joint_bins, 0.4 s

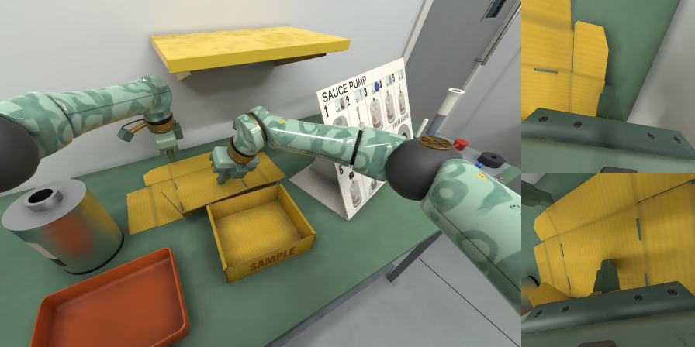R joints 97 8 -90 68 -109 66 -161, 625 71 17, 21 46 -86, 41 -84 -35, 0. L joints 110 14 -117 41 130 -86 -17, 718 225 30, 18 8 -98, 90 38 20, 0. Torso joints 231. Base. Camera 196 -6 412, 75 -6 -66, -7 -100 0

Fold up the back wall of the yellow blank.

128 128 128 128 128 128 128 0 117 117 134 97 128 126 112 0 128 128 128 128
